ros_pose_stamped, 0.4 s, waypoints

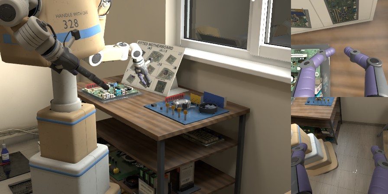R 324 -312 369, 19 74 -65, 93 -35 -12, 126, tips 0 -74 146, 0 74 147. L 73 658 78, 7 47 -88, 87 -46 -18, 17, tips 0 17 146, 0 -17 147. Base. Camera 921 -1224 651, -39 87 -30, 91 41 -1
right_pose: {position: {x: 0.3236, y: -0.3123, z: 0.3692}, orientation: {x: -0.760, y: -0.497, z: -0.311, w: 0.281}}
right_gripper: {position: 0.1261}
right_thumb: {thumb_x: 0.0000, thumb_y: -0.0744, thumb_z: 0.1461}
right_index: {index_x: 0.0000, index_y: 0.0736, index_z: 0.1467}
left_pose: {position: {x: 0.0726, y: 0.6584, z: 0.0781}, orientation: {x: -0.840, y: -0.485, z: -0.150, w: 0.193}}
left_gripper: {position: 0.0174}
left_thumb: {thumb_x: 0.0000, thumb_y: 0.0173, thumb_z: 0.1459}
left_index: {index_x: 0.0000, index_y: -0.0167, index_z: 0.1466}
base: {forward: 0.0000, left: 0.0000, turn_left: 0.000}

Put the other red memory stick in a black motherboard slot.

right_pose: {position: {x: 0.3243, y: -0.3116, z: 0.3692}, orientation: {x: -0.760, y: -0.497, z: -0.311, w: 0.281}}
left_pose: {position: {x: 0.2354, y: 0.6454, z: 0.0737}, orientation: {x: -0.861, y: -0.499, z: -0.036, w: 0.091}}
left_thumb: {thumb_x: 0.0000, thumb_y: 0.0171, thumb_z: 0.1458}
